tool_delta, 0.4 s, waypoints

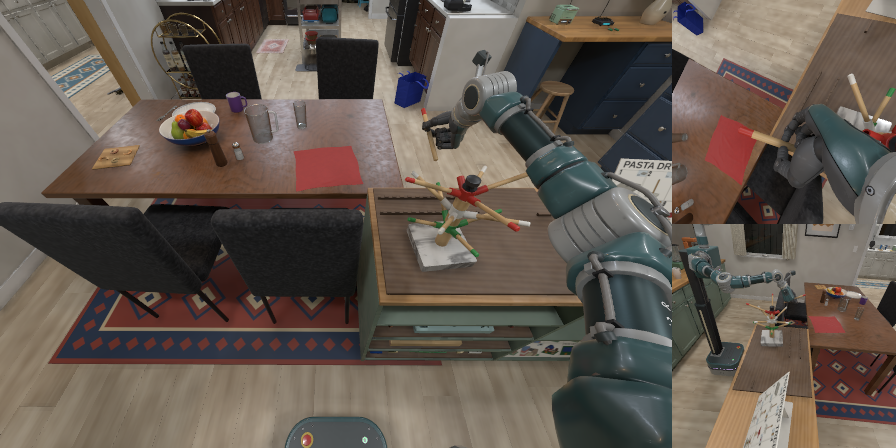R 250 390 656, -65 57 50, 74 61 28, 0, tips 18 35 106, 19 56 108, 7 45 63, -10 43 56, -22 42 51. Base. Head 0 50. Camera 728, 0 77 64, 100 0 0

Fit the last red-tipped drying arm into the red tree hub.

R479563456504510495501t501503499i500497499m500500501r500500501l500500500 B500500500 E499500
